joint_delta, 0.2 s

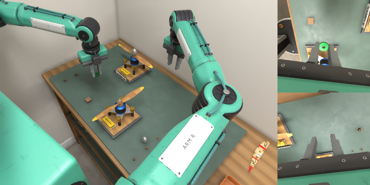R joints 91 7 -82 54 86 -97 57, 741 -28 216, 0 -1 -100, -19 -98 1, 33. L joints 104 51 -103 118 97 -84 -45, 505 225 192, 0 0 -100, 94 -35 -1, 21. Torso joints 679. Base. Camera 109 -305 769, 54 40 -74, 61 -79 1

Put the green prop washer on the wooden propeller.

L489428516502504508574479 B500500500
